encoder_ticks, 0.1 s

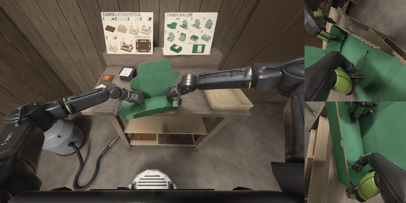R joints 105 34 -123 102 70 -46 19, 522 -146 922, 12 -39 -91, 60 76 -24, 51, tips 14 14 124, 23 79 125, 6 81 125, -10 41 66, -21 39 59. L joints 68 40 -84 91 84 -39 -55, 541 85 879, 44 -2 -90, 3 100 0, 0, tips 14 -33 124, 22 -44 123, 5 -46 122, -10 -44 55, -22 -42 51. Torso joints 442. Base. Head 0 49. Camera 99 -1 1409, 66 0 -75, 0 -100 0
3240,2431,643,3203,2841,1529,2265,51,14,14,124,23,79,125,6,81,125,-10,41,66,-21,39,59,2823,2501,1090,3086,3008,1604,1422,0,14,-33,124,22,-44,123,5,-46,122,-10,-44,55,-22,-42,51,442,0,0,2048,2047,2603

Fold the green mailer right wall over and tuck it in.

3229,2430,651,3230,2754,1496,2401,49,15,14,124,23,79,125,6,78,124,-10,41,65,-21,39,60,2812,2497,1087,3070,3021,1605,1404,0,21,-74,102,17,-28,114,5,-34,114,-10,-44,56,-21,-41,51,442,0,0,2048,2048,2601
